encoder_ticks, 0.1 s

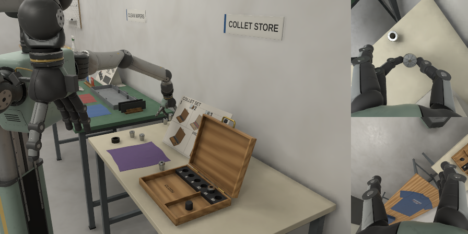R joints -16 147 12 83 -83 55 12, 481 -467 527, 0 0 -100, 0 100 0, 126, tips 0 -75 145, 23 74 147, 0 74 147, -23 74 147. L joints 81 83 -119 48 -50 1 -115, 300 895 95, -4 41 -91, 100 2 -3, 26, tips 0 23 145, 23 -82 144, 0 -21 146, -23 -89 140. Torso joints 831. Base. Camera 882 -982 788, -26 90 -34, 96 28 -1
1862,3716,2189,2996,1102,2669,2187,126,0,-75,145,23,74,147,0,74,147,-23,74,147,2969,2990,695,2595,1478,2057,738,26,0,23,145,23,-82,144,0,-21,146,-23,-89,140,831,0,0,2048

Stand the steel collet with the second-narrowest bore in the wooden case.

1860,3717,2189,2995,1103,2670,2186,126,0,-75,145,23,74,147,0,74,147,-23,74,147,2996,2989,711,2608,1348,2060,741,12,0,9,140,23,-81,144,0,1,138,-23,-90,140,831,0,0,2048
